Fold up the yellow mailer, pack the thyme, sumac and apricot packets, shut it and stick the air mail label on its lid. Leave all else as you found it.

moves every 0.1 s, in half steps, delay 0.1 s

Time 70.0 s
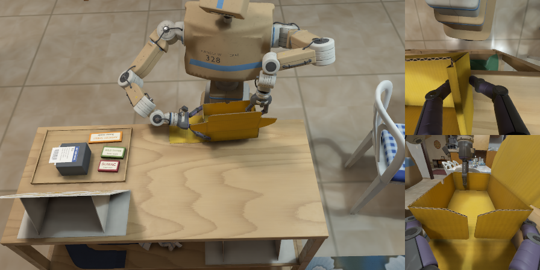C554 R494820500597524504504500400126t500410634i500589636e403800550 L548823510490599500599510504003t500499644i500480644e607738521

Lt500480488i500524490
L497494502499500503500t500486492i500516495
L497494502499500505500t500489494i500509497
L497496502499500505500t500492496i500505499
L497496502499500505500t500493497i500502499
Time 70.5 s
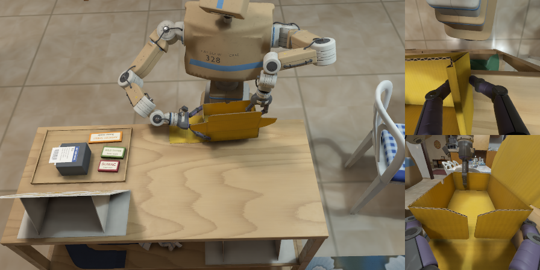C554 R494820500597524504504500400126t500410634i500589636e404800550 L549823510488599499599512504004t500500645i500479645e608738521

L496496500t500495498i500501500
Lt500495498i500499500
Lt500495498i500499500
Lt500495498i500499500
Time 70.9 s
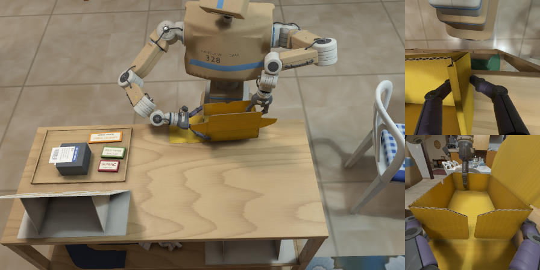C554 R494820500597524504504500400126t500410634i500589636e404800550 L548823510487599499599513504007t500501646i500477645e609739521

Lt500495498i500501500
Lt500495498i500500499
R498498504 Lt500496498i500501500
R473496502 Lt500504499i500500501
R447494502 Lt500515500
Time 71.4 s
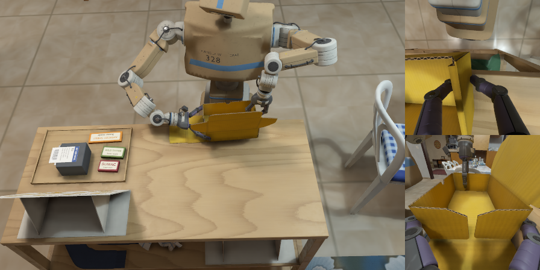C554 R493820500597524504504500400126t500411635i500589636e402800550 L548823510486599499599514504008t500501646i500477645e609739521

R437494503500498500500 Lt500522501i500501501
R436494506500496500500
R438492510500494500500 Lt500509500
R447492509 Li500501500
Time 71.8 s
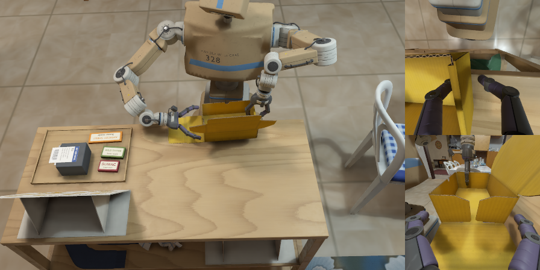C554 R479819500597524505505500400126t500413636i500585638e397794553 L548823510486599499599514504029t500522646i500476647e609739521

R471494506 Li500502500
R493496504
hold
hold
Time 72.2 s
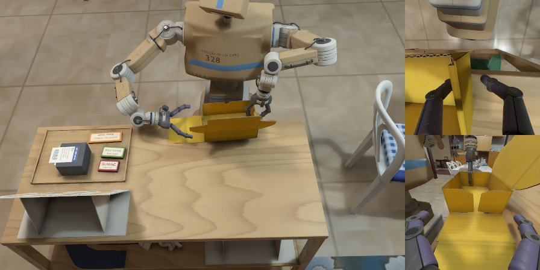C554 R473818501597524506506500400126t500413636i500585638e396793553 L548823510486599499599514504030t500524646i500477647e609739521

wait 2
R504496502 L504498502
R505496504
L504498502
hold
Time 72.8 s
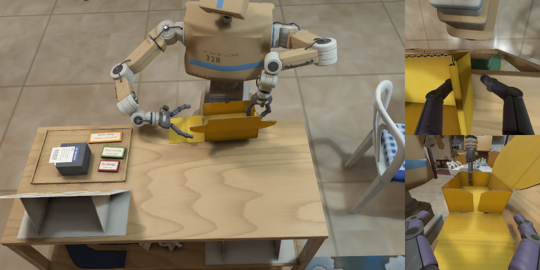C554 R474818501597524507507500400126t500413636i500585638e396793553 L548823510486599499599514504030t500524646i500477647e609739521

hold
R484496508493502500500t500495498i500503499 L499466503
R464492515486506499500t500504505i500494506 L496436500
R457490521485508498500i500493506 L492426502500498500500i500500499
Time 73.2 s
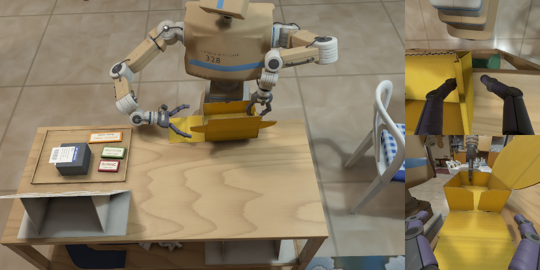C554 R471818502597524504505496400126t500411635i500587638e395793555 L548818510486599499599514504029t500524646i500478647e609737522

R456492520485506498500t500510507i500489507 L491428501501498502500i500499500e493458523
R457492517483506499500t500511507i500486505 L487432494501498509500i500499500e501464525
R457492517483508499500t500510505i500487503 L484444489500498516500
R459496518481508500500t500509503 L480478482498500524500
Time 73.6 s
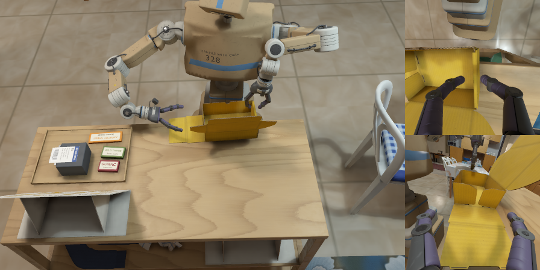C554 R461817506597523496500484401126t500422644i500573646e388792565 L545803509482598499598518506030t500524646i500477646e609728528

R458498519477506500500t500507501i500487501 L477510477497500530500
R458502519472506500500t500506500i500488500 L486524485499500522500
R460506519471506502500t500507500i500488500e480484547 L495524496499500510500
R462510518469506503500t500510500i500489500 L499522503
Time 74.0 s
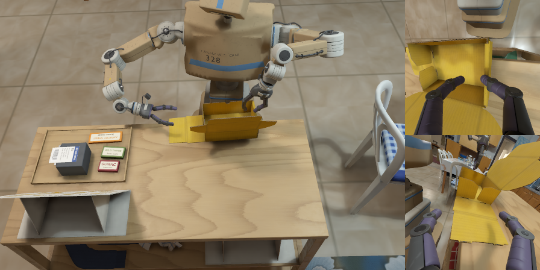C554 R451817509597522486495466406109t500432646i500558647e382791576 L540805505466594498594534506029t500523646i500477646e615734526

R464514517467504504500t500509500i500488500 L502524503
R467514515470504504500t500508500i500488500 L499522503t500505502
R472516515470504504500t500508500i500489500 L499512503t500507503
R474516516468504505500t500508500i500489500 L502480503t500512505
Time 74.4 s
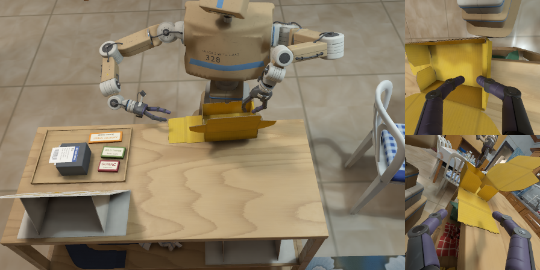C554 R443821512595521478493444417085t500444647i500545647e379787585 L540807505466594498594534505022t500516643i500477646e616736526

R476518515468504505500t500509500i500495500 L498456501t500513505
R481522514470504504500t500509500i500495500 L466460486500496500500t500505502
R482528513470504504500t500509500 L436482471500490500500t500498499
R487534510470504504500t500509500 L422502463499488503500
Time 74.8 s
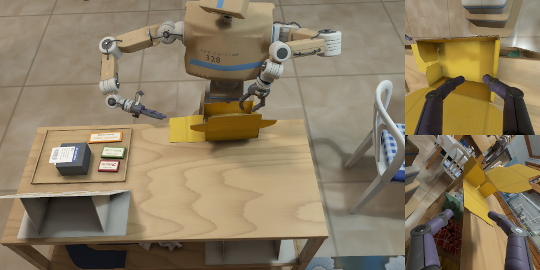C554 R437827515594518470493424435064t500456647i500537647e378786592 L533800501466594497594534509033t500527647i500477646e608732525

R495538510468502505500t500499500i500497500 L427518465499490505500t500497499e433508478
R503540510470502504500t500505499i500488498 L455546476498494508500
R509542506473502505500i500500499 L480574486496496512500t500499500
R512544504474502504500t500508499i500493499 L495588491496498512500
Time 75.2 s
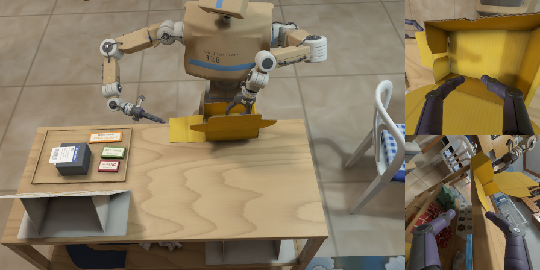C554 R437836516593513465496411455051t500462646i500529646e379791593 L521811495462592495591538513030t500524646i500477646e600738519

R512540504478500502500t500502500i500506501 L500584496498500508500
R507524503487500501500 L500552500499500505500
R502506503
hold
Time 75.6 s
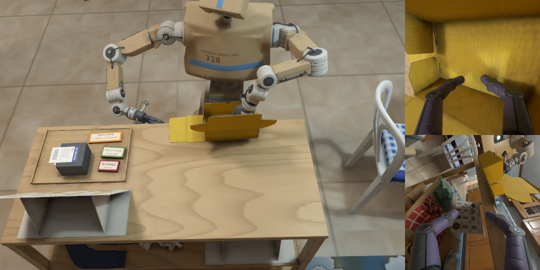C554 R438843516593510463496407465053t500464646i500534647e380795592 L520822494458591494590542513030t500524646i500477646e601747516

hold
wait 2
R502496499
hold
hold
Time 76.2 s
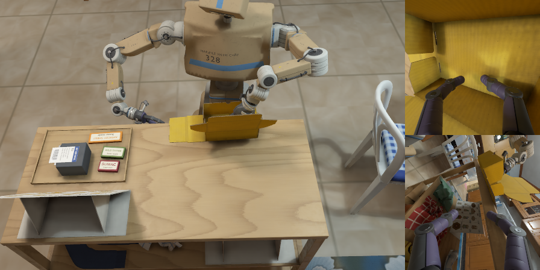C554 R438842516592510463496407464054t500464646i500535647e380795592 L521822494458591494590542513030t500524646i500477646e601747516

R501496502
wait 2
R529496501 L502504503
R558496502 L502510503500502500500
R565496503498502501500 L502514503
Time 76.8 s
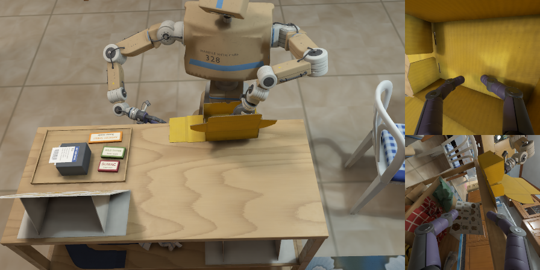C554 R444842516592510463496407464054t500464646i500535647e381796592 L521824495458591494590542513030t500524646i500477646e601748516

R562492502 L500512504
R543472502498494501500 L500510504
R525448499497486502500 Lt500504501
R515438498497484502500 Lt500505502
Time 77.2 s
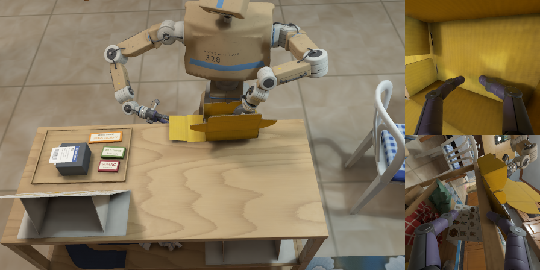C554 R453837516594511467499406466054t500464646i500535647e381796591 L521825495458591494590542513026t500519644i500477646e601748516

R517436497495484503500 Lt500506502
R526436496492482510500i500501500 Lt500507503
R536436497490482518500 Lt500508503
R538438498487484522500 Lt500508503
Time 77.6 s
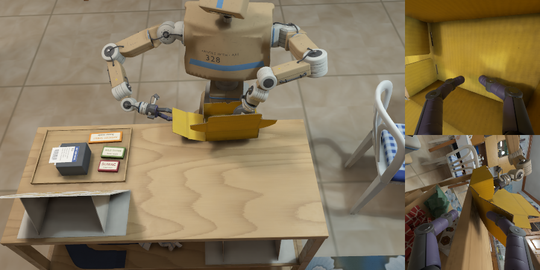C554 R457825515596514477507405471054t500464646i500535647e380793588 L521824495459591494590542512026t500520644i500477646e601748516

R542438496484482524500 Lt500509503
R553438484481474530500i500502500
R567438471479466539500e535474380 Lt500510503
R576442468481466546500i500503500
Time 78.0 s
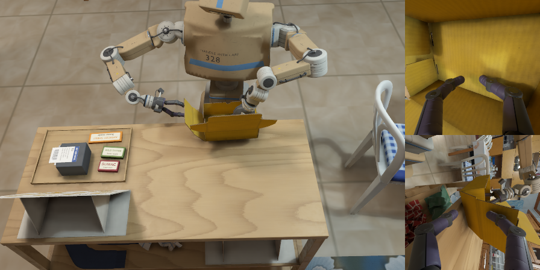C554 R470811512593535493534407489054t500464646i500534646e383787571 L521824495459591494590542512027t500521645i500477646e601748516

R580448470484472552500 Lt500511504
R571464485490482546500
R562482498496490540500e562432420 Lt500512504
R556498503499496540500e563428434
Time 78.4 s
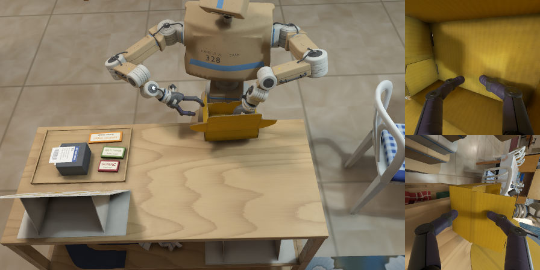C554 R483805508579562502562421502054t500464646i500535646e394777550 L521824495458591494590542512027t500521645i500477646e601748516

R554510505498498543500i500504501e570424439 Lt500513503
R550524505498500550500e587410447
R540534504497500556500i500504501e600398456 Lt500513503
R523538503495500554500e601408469
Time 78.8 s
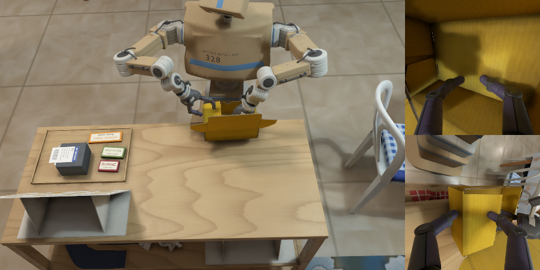C554 R493810508553585503585447505056t500464646i500537646e409760538 L521824495458591494590542512028t500522646i500477646e601748516

R508534502496500547500e596430481 Lt500514503
R499534503498500543500t500503500i500495500e592442489
R494532501498502539500t500506499i500490499e584452496
R497520502497502523500e551474499 Lt500515503
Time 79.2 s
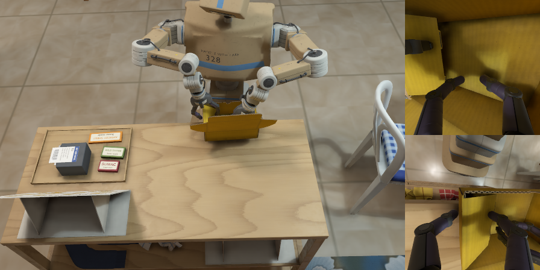C554 R493819508517599501598483505053t500466646i500535646e434740533 L521824495458591494590542512028t500522646i500477646e601748516

Rt500498500i500501500
Ri500504501 Lt500516503
Rt500496501i500505501
Ri500503501
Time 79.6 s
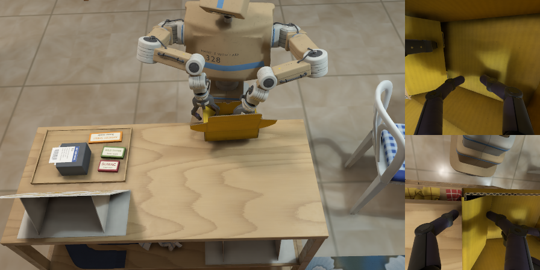C554 R492820508514599500599486505054t500465646i500535646e436739533 L520824495458591494590543512028t500522646i500477646e601748516

hold
hold
hold
R496502500t500505500
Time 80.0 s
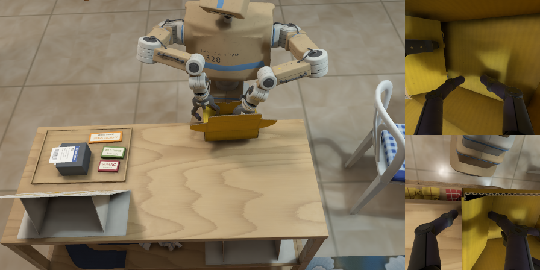C554 R492820508514599500599486505057t500464646i500537647e436739533 L520824495458590494590543512029t500522646i500477646e601748516

R491504501501500502500
R489506502499500503500t500505500
R489506502499500503500t500505500i500499500
R489506502500500504500t500505500i500499500
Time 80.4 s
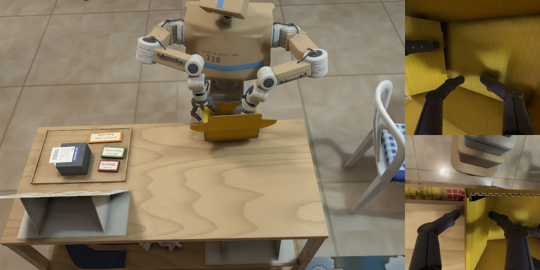C554 R490821508513599500599487505053t500470646i500539647e435740533 L520824495458590494590543512029t500522646i500477646e601748516

R489504502t500505500i500499500 Lt500515503
R489504502499500503500t500505500i500499500
R489506502499500503500t500505500i500500499e501496502
Rt500505500
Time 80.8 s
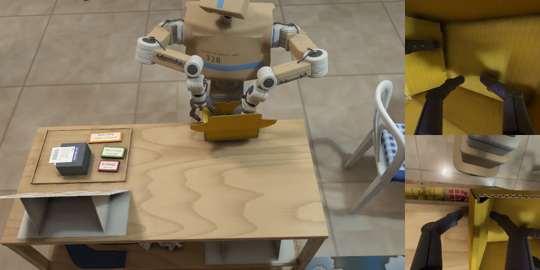C554 R488822508511599501599489505048t500476646i500541647e435740533 L520824495458590494590543512029t500522646i500477646e601748516

Rt500505500
Rt500505500i500499500
Rt500505500i500499501
Rt500505500
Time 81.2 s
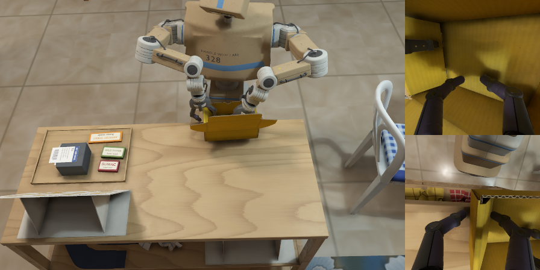C554 R488822508510599500599490505043t500483646i500542646e435739533 L520824495458590494590543512029t500522646i500477646e601748516

Rt500505500i500500501
Rt500505500
Rt500505500
Rt500505500i500500499
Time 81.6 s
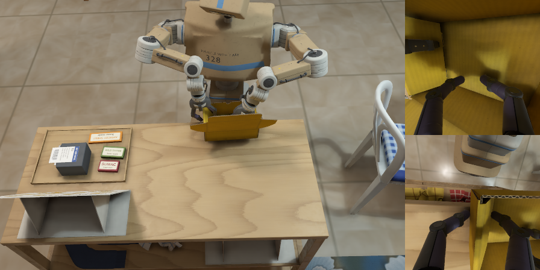C554 R488822508510599500599489505038t500489646i500544647e435739533 L520824495458590494590543512029t500522646i500477646e601748516

Rt500505500
Rt500505497i500490499
Rt500515492i500471496 Lt500514503
Rt500524485i500456488
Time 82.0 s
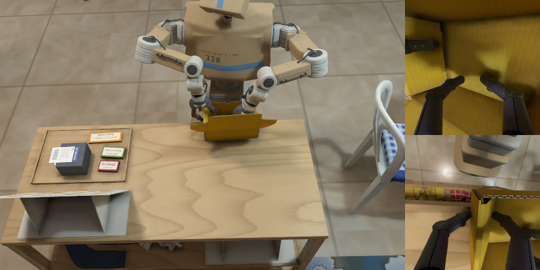C554 R488823508510599501599490505030t500492645i500539646e435739533 L520824495458591494590542512029t500522646i500477646e601748516

Rt500525484i500460487
Rt500530482i500465487
Ri500467488
Rt500529483
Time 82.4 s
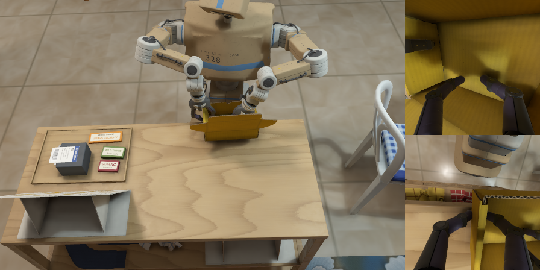C554 R487823508510600501599490505015t500496644i500528645e435739533 L521824495458591494590542512029t500523646i500477646e601748516

hold
Lt500512502
Rt500526484i500473489
R504492500499500494500 Lt500511502
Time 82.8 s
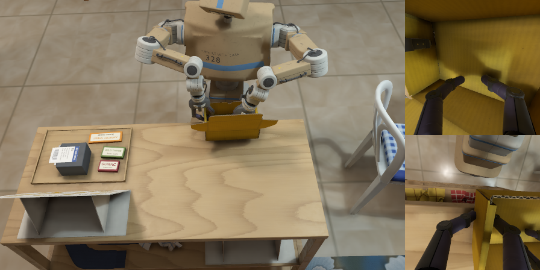C554 R487823508510600501599490505003t500501643i500521644e435739533 L521824495458591494590542512031t500525645i500477646e601748516

R504494500500500484500 Lt500510503
R503494501501500478500i500471487 Lt500509503
R503494501502500476500
R504494500501498474500 Lt500508503
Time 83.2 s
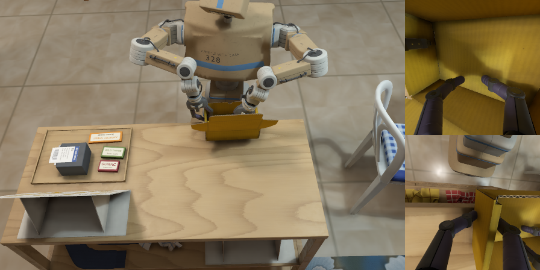C554 R487823508520598501598480504003t500503644i500523645e428742534 L521824495459591494590542512031t500525645i500477646e601748516

R504494500501498474500i500469485
R504492500499500479500 Lt500507503
hold
R507490500498500501500t500522484i500468484 Lt500507503
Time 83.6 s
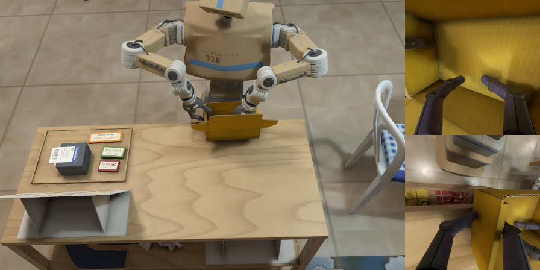C554 R487824508534594502594466504003t500504643i500523646e417747536 L521824495459591494590542512030t500524645i500477646e601748516

R510490501499500514500 L499512505t500507503
R512488500498500524500 Lt500506503
R512490500498500527500
R512492500498500527500 Lt500506503
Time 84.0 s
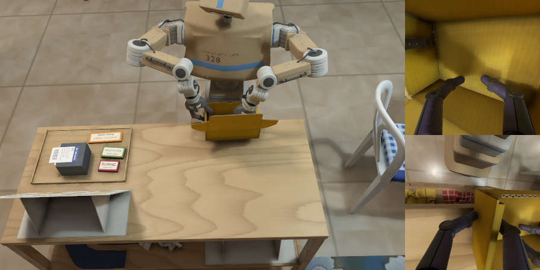C554 R487823508518598501598481504003t500503644i500523645e428742534 L521824495459591494590541512030t500523646i500477646e601747516

R512492500496498528500e581464498
R510494501496498521500e567470502
R507494500499500510500t500523484i500470486
hold
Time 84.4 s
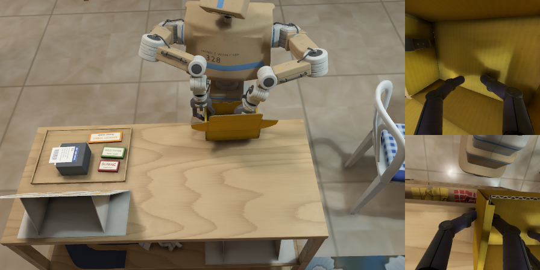C554 R487823508503600500600497505003t500502644i500522644e439737534 L521824495459591494590542512029t500523646i500477646e601748516

hold
Rt500524483 L505498497501494502500
L513486487501484502500
L519486474499470503500t500505501e513490506
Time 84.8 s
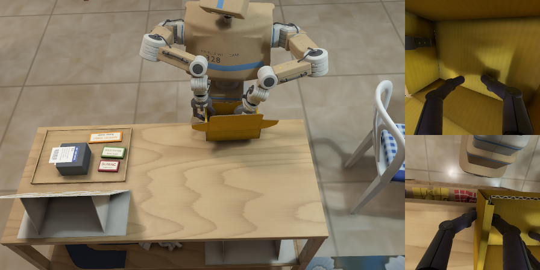C554 R488823508503600500600497505003t500503644i500522644e440737534 L522823494459591493590541516032t500526648i500477646e601747516

R498496501 L514490466499462503500t500500499e504494502
R484498489499504498500 L491492459498476501500t500496498
R467500473500508496500 L466496455500496500500t500495498
R459500467500510496500 L454498455500506500500
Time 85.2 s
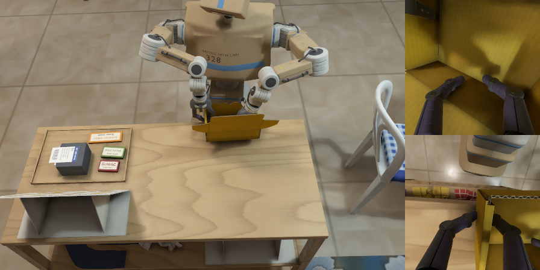C554 R486822506504600500600496503003t500503644i500523644e439737534 L522822485460591485585542532033t500526647i500477646e601746516

R458498465500510496500 L454498455497508499500
R460496466499510498500 L455498457497508499500
R461496467500510500500 L455496457498508501500
R460496466500510500500 L454498455498508501500
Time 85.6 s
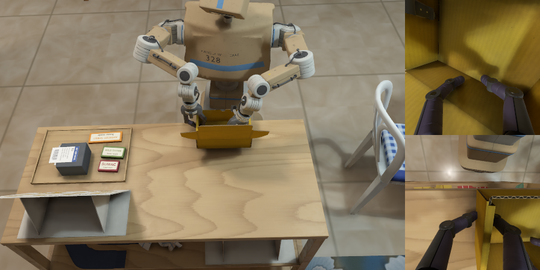C554 R476822496507600500600493495003t500504644i500523644e433739534 L511822473460591488587542526030t500524646i500477646e583748514

R465498470498508501500 L459498459498508501500
R480498482 L474496476
hold
hold
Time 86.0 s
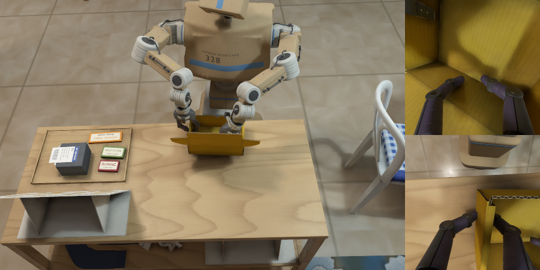C554 R470823492507600500599493491003t500504644i500523644e432739534 L505822467459591490588542523030t500524646i500477646e573750515

L504498502
hold
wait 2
R500498504
hold
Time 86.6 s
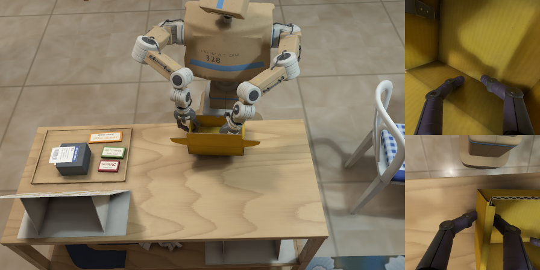C554 R471822492506600499599494491003t500504644i500523644e432739534 L505822467459591489588542523030t500524646i500477646e573750515

hold
B500499500
B502493502
B505481506
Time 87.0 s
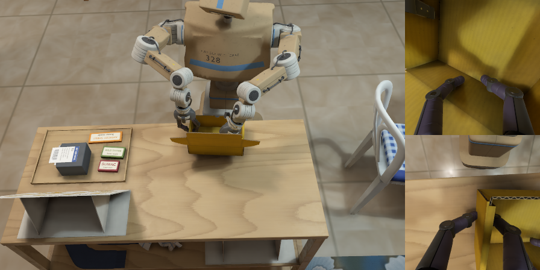C554 R470823492506600499599494491003t500504644i500523644e432739534 L505822467459591489588542523030t500524646i500477646e573750515

R497500502 B509467510
B512456513
B515448515
B516444516
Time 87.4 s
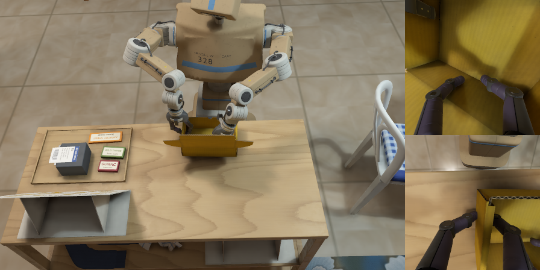C554 R458823487506600500600494495003t500504644i500523644e415739527 L493822464459591488587542526030t500524646i500477646e556750514

B516444516
B515446516
B513451514
B511460511
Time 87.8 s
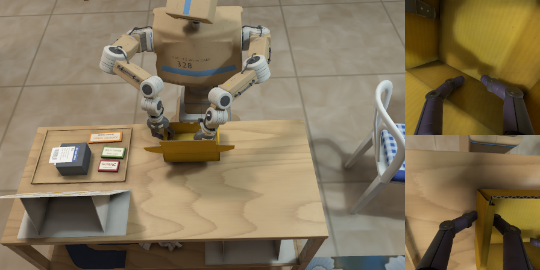C554 R438823480507600500600493500003t500504644i500523644e395739518 L475822458460591486586542530030t500524646i500477646e537750512

B508472508
B504486504
hold
hold
